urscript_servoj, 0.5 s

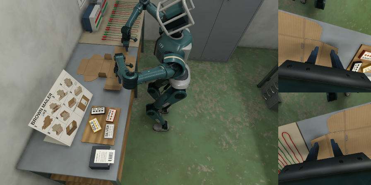R joints 114 42 -121 115 -83 77 -112, 408 -202 945, 1 -15 -99, 1 99 -15, 40. L joints 107 39 -113 114 -86 82 -108, 409 175 942, 1 16 -99, 0 99 16, 40. Torso joints 388. Base. Camera 186 1009 1965, 5 -58 -81, -100 -10 0
servoj([1.9865, 0.7273, -2.1169, 2.0085, -1.4567, 1.3513, -1.9544]) # right
rq_move(162) # right
servoj([1.8728, 0.6773, -1.9807, 1.9835, -1.4982, 1.4263, -1.8909]) # left
rq_move(163) # left
set_torso([0.388])
set_base([0.000, 0.000, 0.0000])

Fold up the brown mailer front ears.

servoj([1.8898, 0.8756, -2.1017, 2.1508, -1.5183, 1.1370, -1.9317]) # right
servoj([1.7699, 0.8142, -1.9662, 2.1307, -1.5610, 1.1981, -1.8584]) # left
